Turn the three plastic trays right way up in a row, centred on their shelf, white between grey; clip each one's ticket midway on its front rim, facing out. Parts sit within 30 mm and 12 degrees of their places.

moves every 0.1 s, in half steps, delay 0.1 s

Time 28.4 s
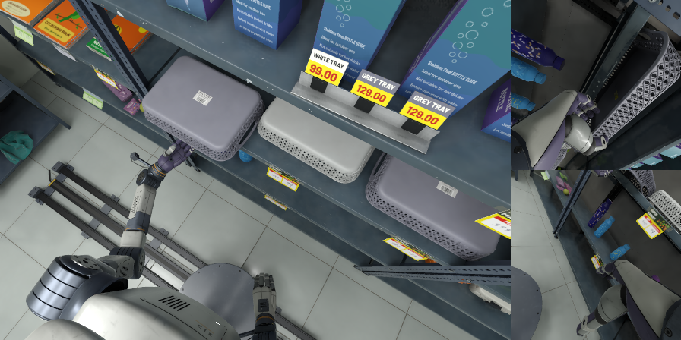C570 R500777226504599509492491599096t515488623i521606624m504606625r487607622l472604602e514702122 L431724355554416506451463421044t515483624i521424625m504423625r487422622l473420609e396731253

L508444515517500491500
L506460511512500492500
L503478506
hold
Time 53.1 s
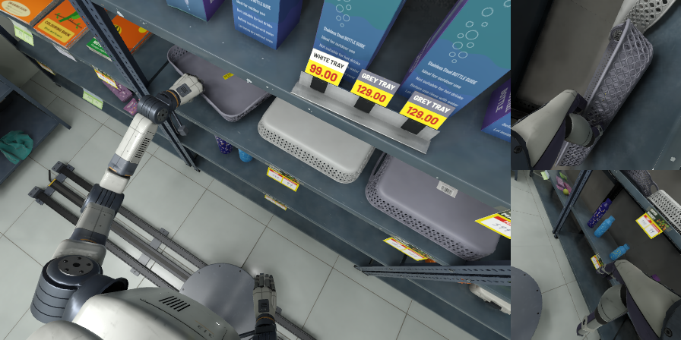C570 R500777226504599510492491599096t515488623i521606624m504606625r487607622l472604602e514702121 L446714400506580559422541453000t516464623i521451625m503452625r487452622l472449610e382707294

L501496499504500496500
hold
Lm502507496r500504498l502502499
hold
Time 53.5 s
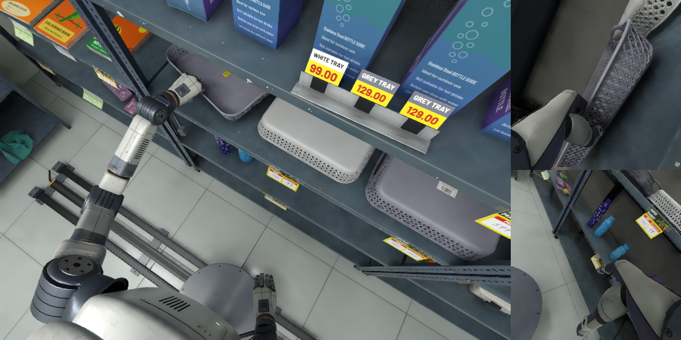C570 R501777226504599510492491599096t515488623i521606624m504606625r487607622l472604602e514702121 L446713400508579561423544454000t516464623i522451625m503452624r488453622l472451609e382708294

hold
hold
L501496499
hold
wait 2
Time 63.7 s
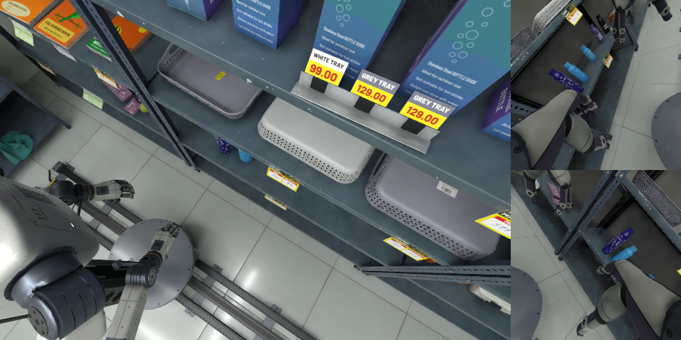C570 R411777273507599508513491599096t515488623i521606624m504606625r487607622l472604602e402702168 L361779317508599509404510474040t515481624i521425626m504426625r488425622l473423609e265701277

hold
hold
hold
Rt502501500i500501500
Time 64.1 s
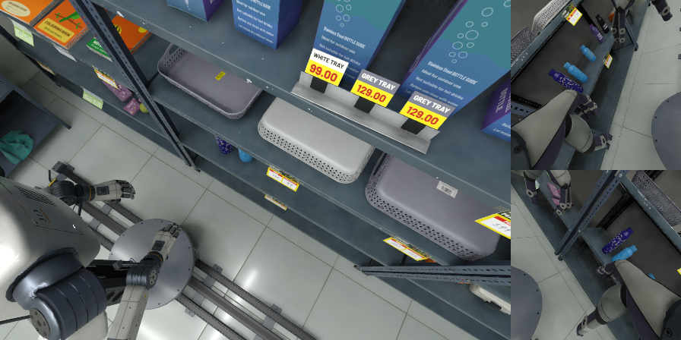C570 R412777273506599508513491599096t515488623i521606624m504606625r487607622l472604602e402702168 L361779316508599509404510474040t515481624i521425626m504426625r488425622l473423609e265701277

Rt524515503i501509496m500505499r500501500
Rt552545494i502520490m500517497r499510496l499503498
Rt558573475i505535476m500530490r498521491l496505496
Rt530589456i505532475m500537481r496525486l491512490
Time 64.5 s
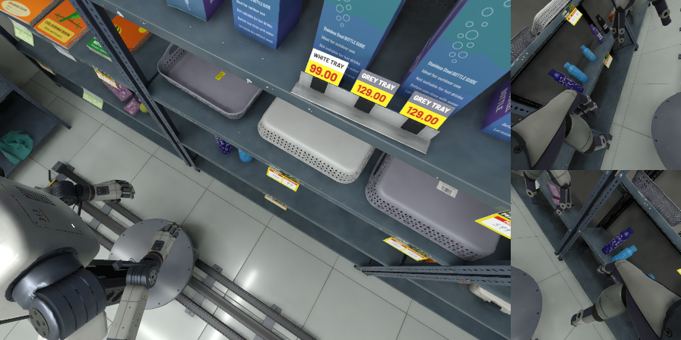C570 R412777273506599508513491599095t541503625i522613621m504613625r487609621l472605602e402702168 L361779317508599509404510474040t515481624i521425626m504426625r488425622l473423609e265701277

Rt494574458i503518483m501529481r496525482l489518483
Rt479544474m501515488r497516487
Ri501502497m500506494r499511490l496508491
Rt490507497l498503496
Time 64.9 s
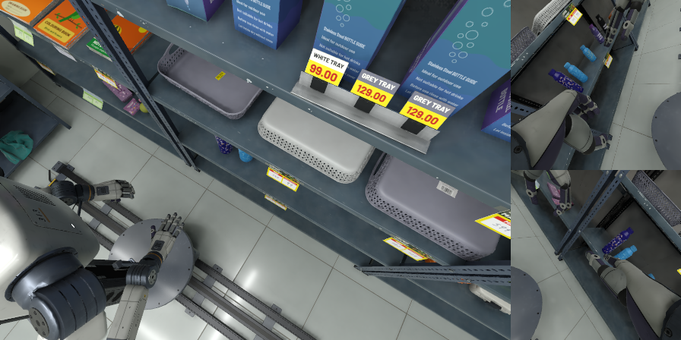C570 R412777273506599508513491599035t566596579i526641601m505651605r483640602l462619590e402702168 L361779317508599509404510474040t515481624i521425626m504426625r488425622l473423609e265701277

R504496504t494503499l499502497
R518486513501502499500i500503496
R537472528504504498500t498501500
R557456544507508498500t500501499
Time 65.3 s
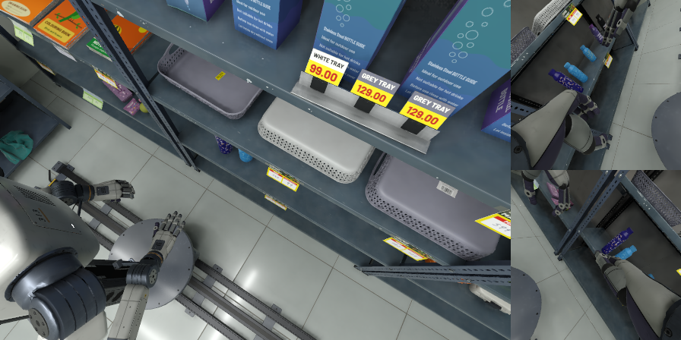C570 R413776274507599509514490599029t556603576i527641601m504653602r483644598l461620588e403703168 L361779317508599509404510474040t515481624i521425626m504426625r488425622l473423609e265701277

R574444556508510497500
R578440560510510495500
R580438561510510495500
R579438558510510495500
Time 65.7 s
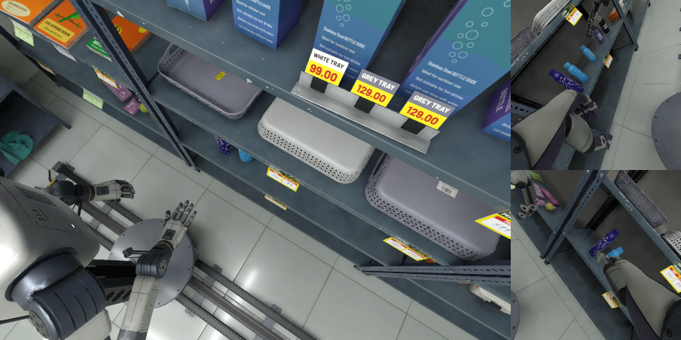C570 R426766284509599513519485597028t556604575i526641601m504653602r483644598l461621588e410708173 L361779317508599509404510474040t515481624i521425626m504426625r488425622l473423609e265701277

R579436558510510495500t501500500
R579436555510510495500
R578434554510510495500t501500500
R576434553508510497500t499500500
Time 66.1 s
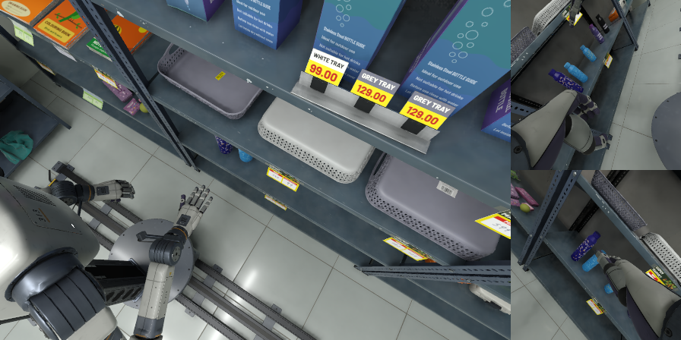C570 R443753296513597519525478594029t557603575i526641601m504653602r483644598l461621588e420715182 L361779317508599509404510474040t515481624i521425626m504426625r488425622l473423609e265701277

R576430553510508498500
R578428551511508497500t499500500
R578428551510510495500
R576430550510510495500
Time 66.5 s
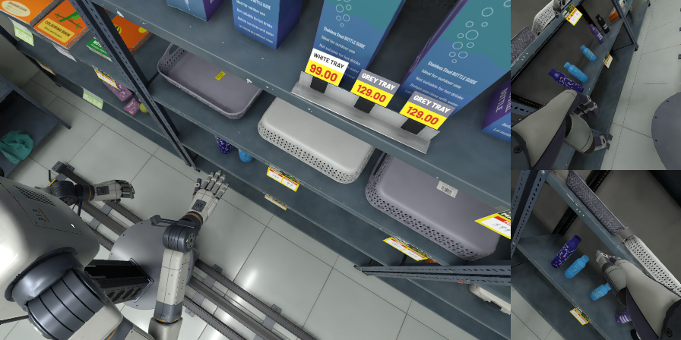C570 R458739306517595525530471591028t556603575i526641601m504653602r483644598l461621588e432720193 L361779317508599509404510474040t515481624i521425626m504426625r488425622l473423609e265701277

R575430551508510497500
R578432551508508497500
R579434553510508498500
R582438552510510498500
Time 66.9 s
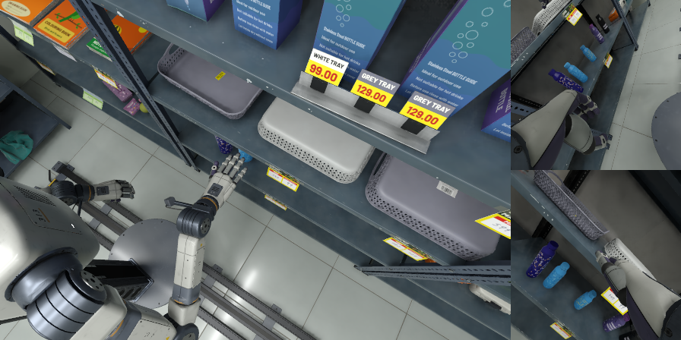C570 R474725316521593529536465587028t555604575i526641601m504653602r483644598l461621588e443721207 L361779317508599509404510474040t515481624i521425626m504426625r488425622l473423609e265701277

R583440554507510498500
R587446559506510500500
R588456561506510500500
R591464563504512501500
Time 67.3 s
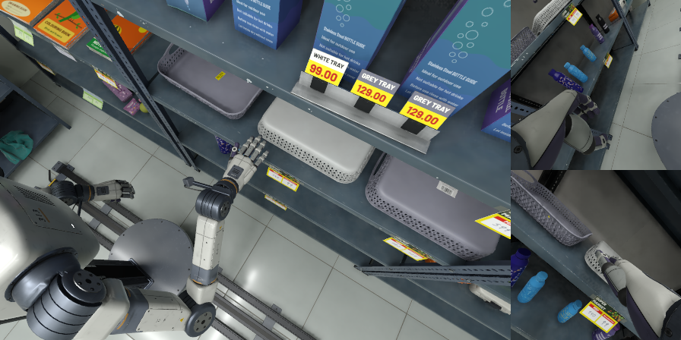C570 R493712329523592532542461582028t555604575i526641601m504653602r483644598l460621588e457718226 L361779317508599509404510474040t515481624i521425626m504426625r488425622l473423609e265701277

R591472566503512503500
R591480569500510503500
R593488570500510503500
R594494569497510503500
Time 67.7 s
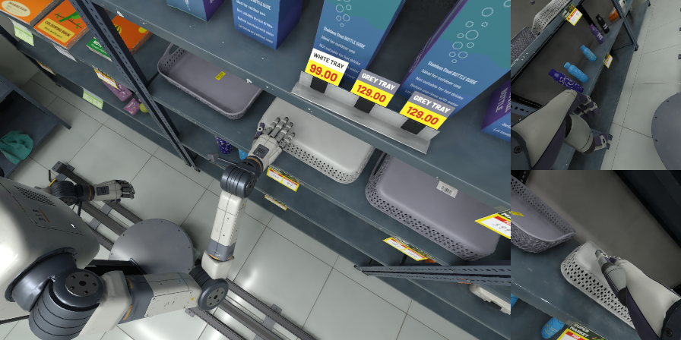C570 R509707340524592532548461579028t555604575i526641601m504653602r483644598l460621588e463714239 L361779317508599509404510474040t515481624i521425626m504426625r488425622l473423609e265701277

R596498570496512504500
R594500572496512504500
R594502572496512504500
R594502572496512504500
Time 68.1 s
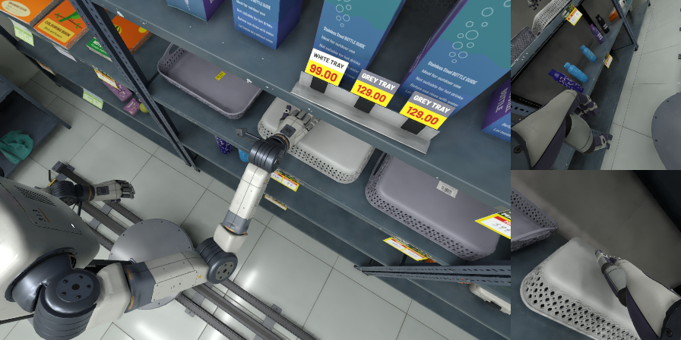C570 R529706354522594528555465576028t555604575i526641600m504653602r483644598l460621588e470704256 L361779317508599509404510474040t515481624i521425626m504426625r488425622l473423609e265701277

R591500566496512504500
R574496553497510503500
R551496536499508501500
R525498517
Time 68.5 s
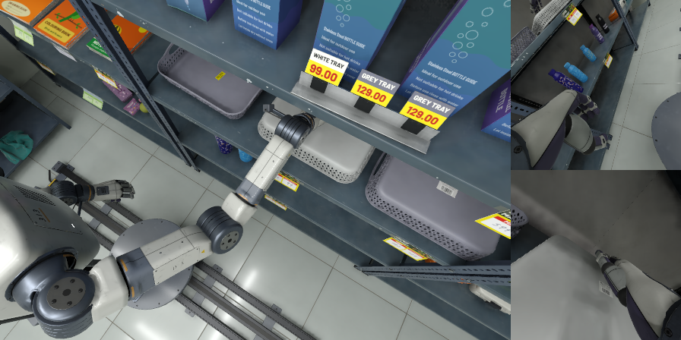C570 R546706367520595523562469572028t555604575i526641600m504653602r483644598l460621588e474687274 L361779317508599509404510474040t515481624i521425626m504426625r488425622l473423609e265701276

hold
Rl500502497
hold
hold
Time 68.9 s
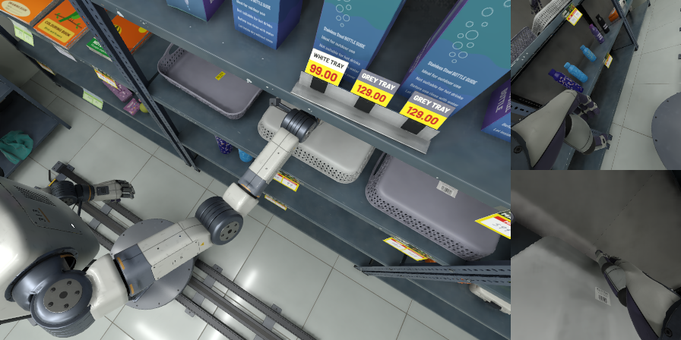C570 R549705369520595523563469571028t555604575i526641600m504653602r483644598l460621587e474682277 L361779316508599509404510474040t515481624i521425626m504426625r488425622l473423609e265701277

hold
R500534500
R499566501
R499574504
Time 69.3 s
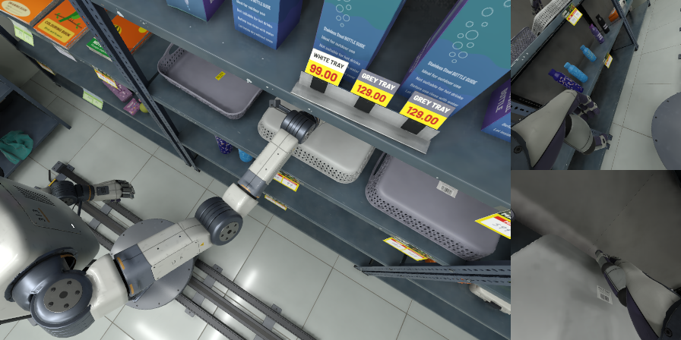C570 R549709369521595523563469571029t555604575i526641600m504653602r483645598l461621588e474683277 L361779316508599509404510474040t515481624i521425626m504426625r488425622l473423609e265701277

R503552508
R506538508
R504536504
R495526490i501502497l499501499
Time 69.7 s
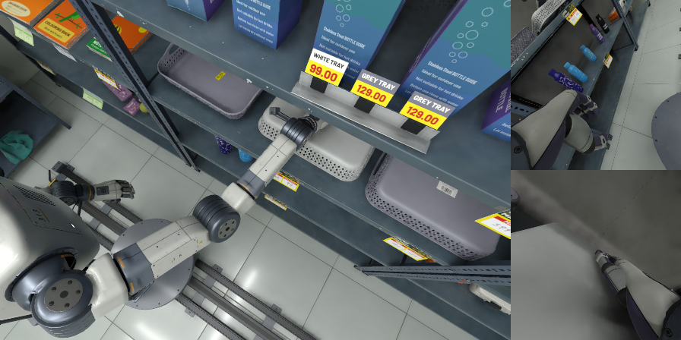C570 R550719371521595524563468571030t555604575i526643598m504654602r483645598l461621587e472684279 L361779317508599509404510474040t515481624i521425626m504426625r488425622l473423609e265701277

R483524474l499501498
R472520453r500499501l499501498
R461518435496498504500t499501500i501497502m501498502
R457518426i500497502r499498502
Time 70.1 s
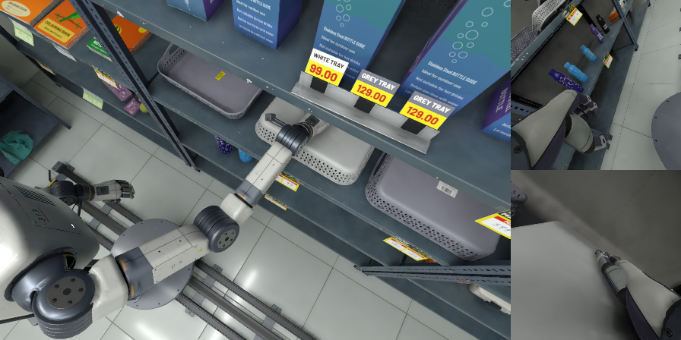C570 R546720365523594525562466571031t555604574i526644596m504655600r483646596l461623586e471691273 L361779317508599509404510474040t515481624i521425626m504426625r488425622l473423609e265701277

R455518424496498504500i501497502m501498503l499500498
R458518427t500500499i501500498m500498503r499498502l499500498
R458516427t501500500i501500497l499500497
R458516427i501501496m500497503r500498502
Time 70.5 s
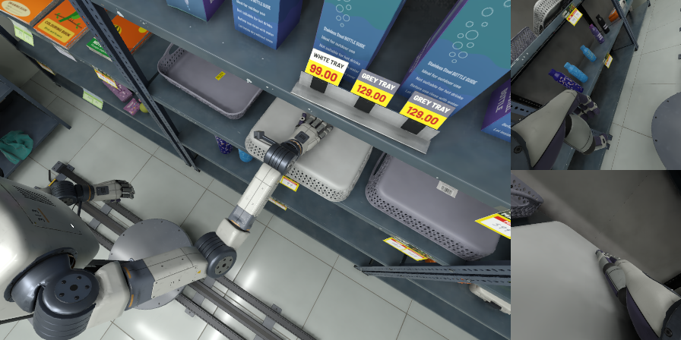C570 R538720352523594526561466571030t554604574i527644596m504655601r482645596l461623586e469704257 L361779317508599509404510474040t515481624i521425626m504426625r488425622l473423609e265701277

R458516430495498506500r500498503l499500497
R464516441i500499499l499499499
R474514455i500499502l500500501
R485514475t501499501i499498504m500496505l501500502
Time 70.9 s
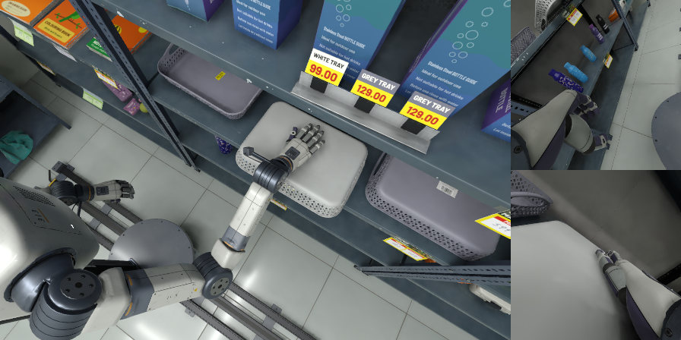C570 R530720339522594525561466572030t555604574i527644593m505655600r483647595l459623583e466711244 L361779316508599509404510474040t515481624i521425626m504426625r488425622l473423609e265701277

Ri499499503m500495505r499497504l501500502
Rm500495506
Ri500499502r499497503
Ri500498503m500495506r499496505l500499502
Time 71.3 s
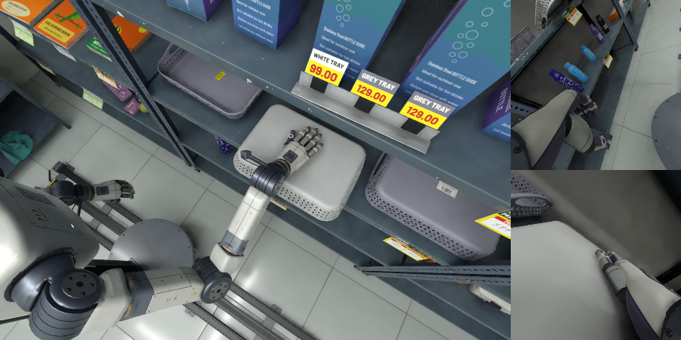C570 R529720338522594525561467572030t555604574i527644595m505655600r482646596l460623584e465712241 L361779316508599509404510474040t515481624i521425626m504426625r488425622l473423609e265701277

R500516497m500494506
R500510497r499495505
R500496497i499498503r499497503
R500476497m500495506
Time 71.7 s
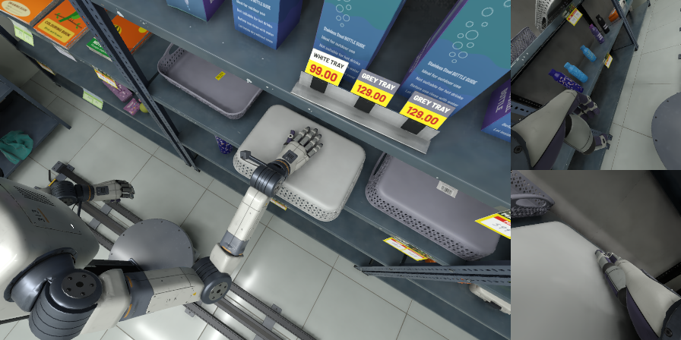C570 R529719338522594525561466572030t556604575i527644596m504653602r482645598l460623586e465712241 L361779316508599509404510474040t515481624i521425626m504426625r488425622l473423609e265701277

R501454496m500495506r500497502
R492432482i500500499r500499500l500500499
R475418459i501501498m500502497r501502498
R461416435500500503500m500505495r501503497l500501499
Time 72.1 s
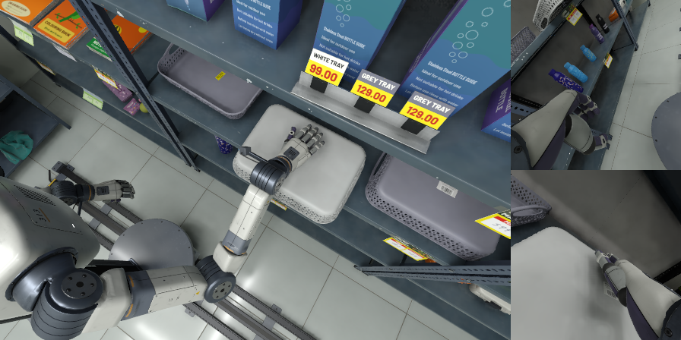C570 R528710335520595524561469572027t556604575i526642598m504648608r482642600l460622586e468709242 L361779317508599509404510474040t515481624i521425626m504426625r488425622l473423609e265701277

R456426420505500507500m500505495
R456444409509500511500
R455458400512498516500
R458470406512498516500
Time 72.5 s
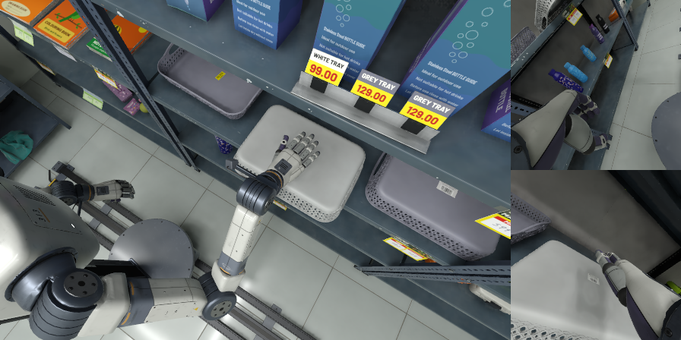C570 R519696319516595528563468571030t556604575i527643597m504653602r483645597l460623585e469709231 L361779317508599509404510474040t515481624i521425626m504426625r488425622l473423609e265701277

R466478424511498515500
R479488452506500511500
R490494478
hold
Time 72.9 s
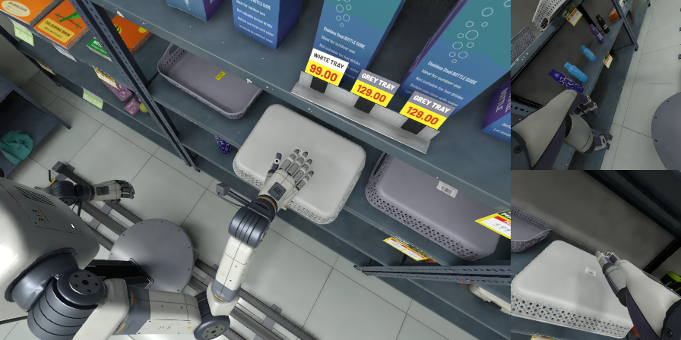C570 R512692306508594534565469569030t556604575i527643597m504653602r483645597l460623585e466711219 L361779316508599509404510474040t515481624i521425626m504426625r488425622l473423609e265701277

hold
hold
hold
hold
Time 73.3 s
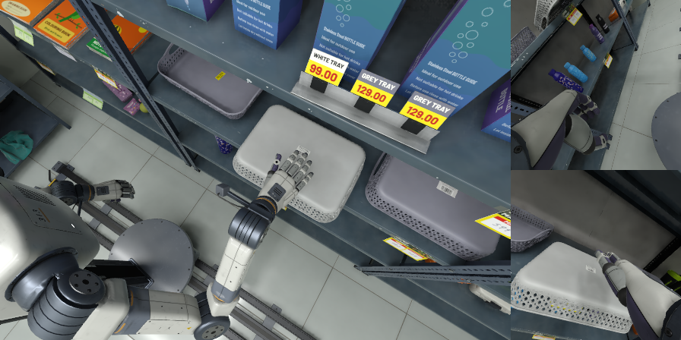C570 R512692306507594534565470569030t556604575i527643597m504653602r483645597l460623585e466710219 L361779317508599509404510474040t515481624i521425626m504426625r488425622l473423609e265701277

hold
Rt507496502i499497504m500499501
Rt521473516i498492509m500493506r500496504l500499501
Rt517444535i496477520m500478516r502488511l503495506
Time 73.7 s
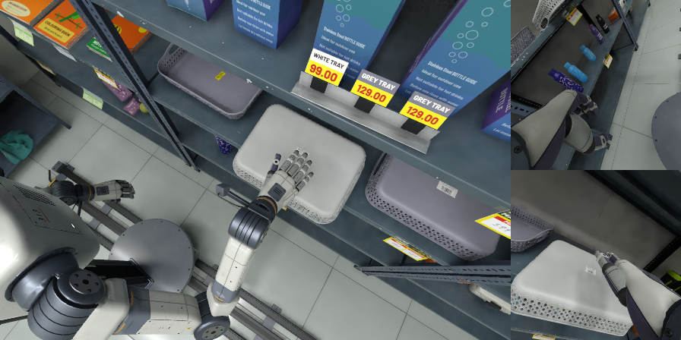C570 R512692306507594534565470569031t560601576i527642599m504653603r483645597l460623585e466710219 L361779317508599509404510474040t515481624i521425626m504426625r488425622l473423609e265701277

Rt489418545i495469523m499463520r504476519l506491510
Rt443409534i496476516m499467515r504469519l510485514
Rt446440518m500478508r503476513l508489510
Rt461467501i499493503m500488502r501485506l505494505
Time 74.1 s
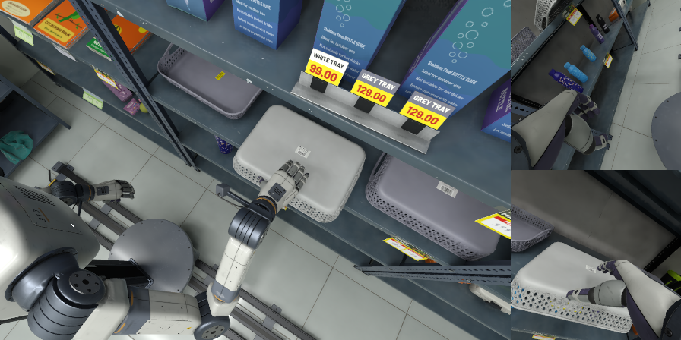C570 R512692306507594534565470569089t541510626i521612622m504615624r487616618l468612597e466710219 L361779317508599509404510474040t515481624i521425626m504426625r488425622l473423609e265701277

Rt486486497i500495502l502495503
Rt493493498
hold
hold
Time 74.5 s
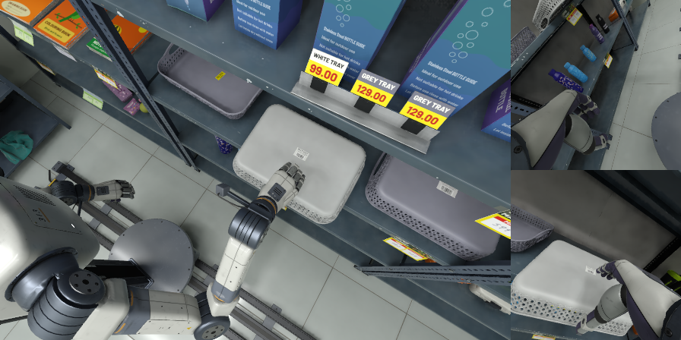C570 R512692306507594534565470569096t516488623i521606624m504607625r487607622l471604602e466710219 L361779317508599509404510474040t515481624i521425626m504426625r488425622l473423609e265701277

hold
hold
hold
hold
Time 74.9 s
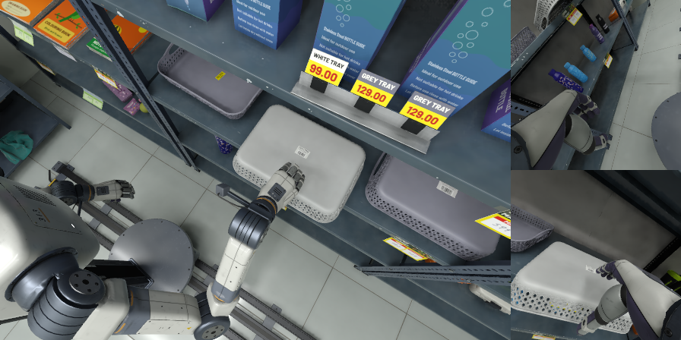C570 R512692306507594534565470569096t515488623i521606624m504607625r487607622l471604602e466710219 L361779317508599509404510474040t515481624i521425626m504426625r488425622l473423609e265701277

hold
hold
hold
hold
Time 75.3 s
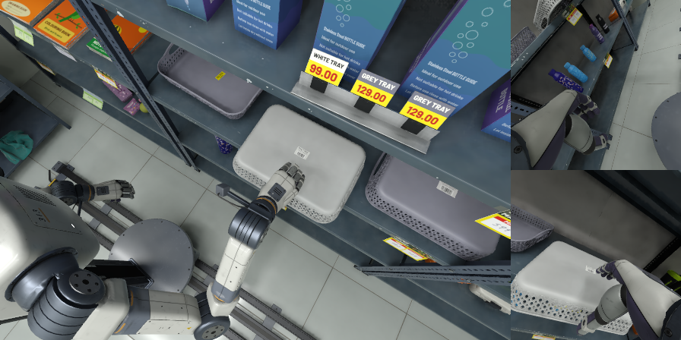C570 R512692306507594534565470569096t515488623i521606624m504607625r487607622l471604602e466710219 L361779317508599509404510474040t515481624i521425626m504426625r488425622l473423609e265701277

hold
hold
hold
hold
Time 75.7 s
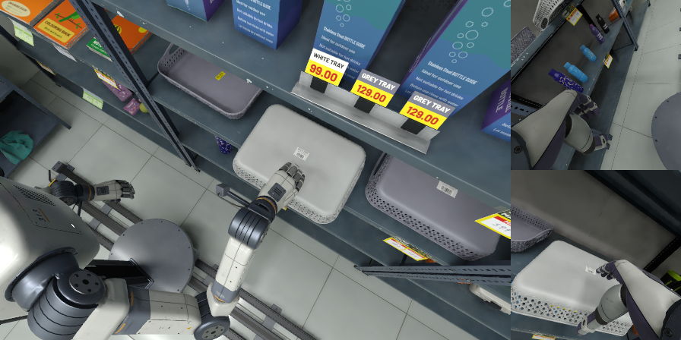C570 R512692306507594534565470569096t515488623i521606624m504607625r487607622l471604602e466710219 L361779317508599509404510474040t515481624i521425626m504426625r488425622l473423609e265701277

R497502494505500507500t500513501i500486501m500490500r500490500l501493504
R492502488509500514500t500516501i500484501m500488500r500488500l501491505
R489502477514502523500t500514501i500486501m500488500r500489500
R486498468519504530500t500511500i500488500m500488500r500489500l500496502
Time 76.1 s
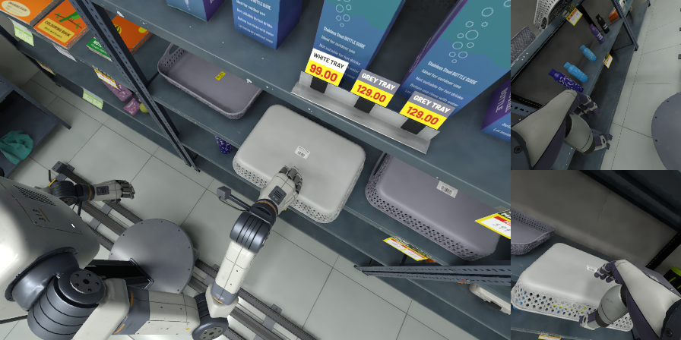C570 R511692305502593538567471568078t515501624i521592625m504597625r487597622l472598606e465711218 L361779317508599509404510474040t515481624i521425626m504426625r488425622l473423609e265701277

R485498463522504536500t500512500i500488500m500488500r500488500l500487503
R485498463522502536500t500512500i500489500m500488500r500489500
R487500464520502534500t500504500i500495500m500489500r500489500l500490502
R487502464520502534500t500502500i500497500m500495500r500495500l500494500
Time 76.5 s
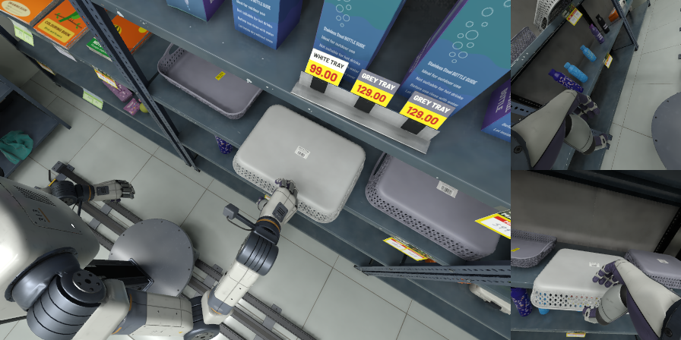C570 R507691297480582553575479562050t515515625i521578626m504581625r487582622l472584609e458716216 L361779317508599509404510474040t515481624i521425626m504426625r488425622l473423609e265701277

R487504464520502534500t500498500m501500500r500496500l500495500
R487508467519504536500t500506499i500496499m500500499r500498500
R489512471519504536500t500502500i500499500m500498500l500499500
R492516474519502536500t500505500i500497500
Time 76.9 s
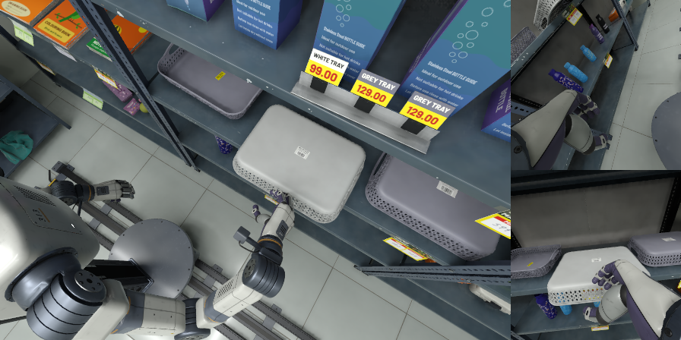C570 R504692291464569563580488558046t515516624i521575625m504579625r487578622l472579609e453719215 L361779317508599509404510474040t515481624i521425626m504426625r488425622l473423609e265701277

R492522476520502534500t500499500i500502500
R495524479520502534500
R495528482520502534500t500499500i500502500e463522515
R498528485519502536500e465518517
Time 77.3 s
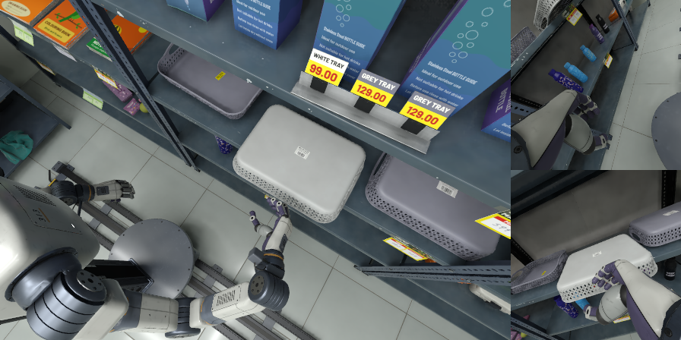C570 R502695287451549572583500556045t515517624i521576625m504577625r487577622l472579609e446723215 L361779317508599509404510474040t515481624i521425626m504426625r488425622l473423609e265701277

R498532487519504536500
R498532490519504536500
R498534493520502534500
R500536494520502534500
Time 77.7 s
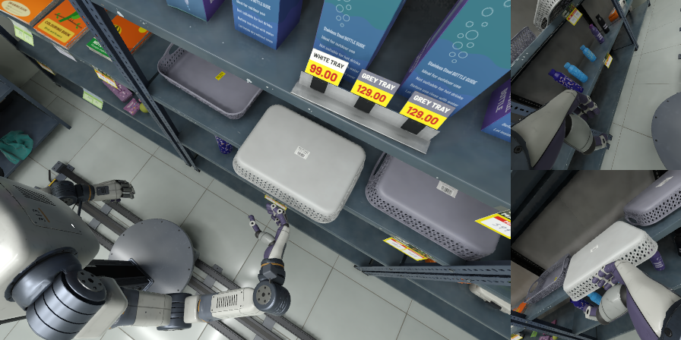C570 R501701285443522579582514555045t515517624i521577625m504577625r487577622l472579609e437727220 L361779317508599509404510474040t515481624i521425626m504426625r488425622l473423609e265701277

R500538497519502536500
R501536499519502536500
R500536500520502534500
R500536500520504534500e474508508
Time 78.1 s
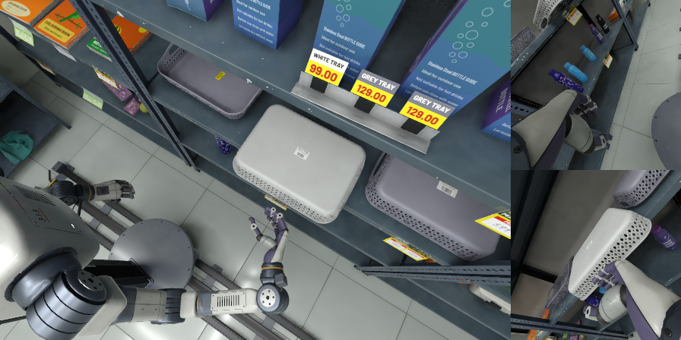C570 R501707284441500581579524557045t515517624i521577625m504577625r487577622l472579609e433729222 L361779317508599509404510474040t515481624i521425626m504426625r488425622l473423609e265701277

R500536500519502536500e477506484
R500536500519502536500e480502471
R500536497520502534500e482502475
R499538499520504534500e481500480
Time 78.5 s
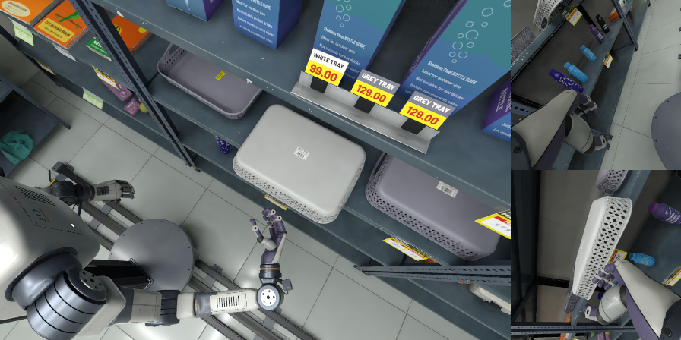C570 R501713284446475580572535560045t515517624i521577625m504577625r487577622l472579609e429730221 L361779317508599509404510474040t515481624i521425626m504426625r488425622l473423609e265702277

R497538500519504536500e481500485
R497536500519502536500e484500485
R499536499522502536500e485502489
R500536500520504534500e487500488
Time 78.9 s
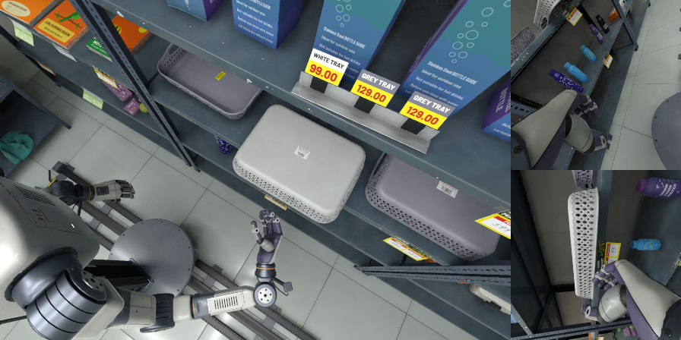C570 R501719284456451576564543564045t515517624i521577625m504577625r487577622l472579609e425730217 L361779317508599509404510474040t515481624i521425626m504426625r488425622l473423609e265701277

R500536503519504536500e485500492
R500534506519504536500e490500491
R503530511520504534500e497500492
R508526515519502533500e500500503
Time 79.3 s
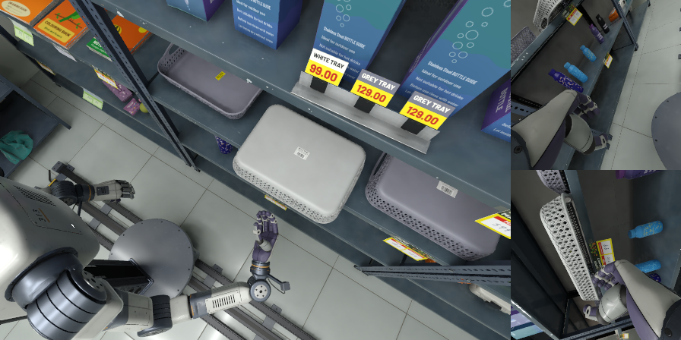C570 R502725284473432568555548569045t515517624i521577625m504577625r487577622l472579609e422730216 L361779317508599509404510474040t515481624i521425626m504426625r488425622l473423609e265701277

R509522517517502529500e499502516
R508514515514502521500
R503506511
R502500504502500504500
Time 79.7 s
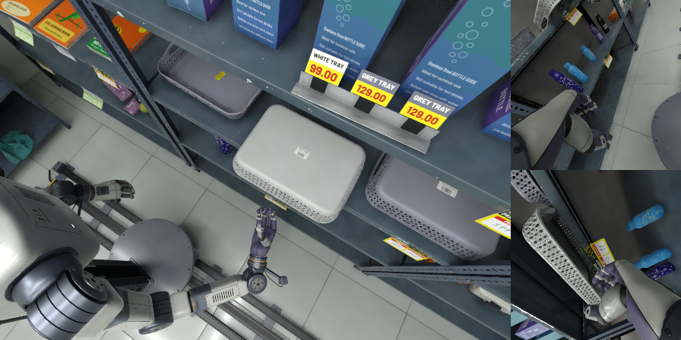C570 R504729287487421560547549574045t515517624i521577625m504577625r487577622l472579609e422730218 L361779317508599509404510474040t515481624i521425626m504426625r488425622l473423609e265701277

hold
R500500500500500500500
R500500500
hold
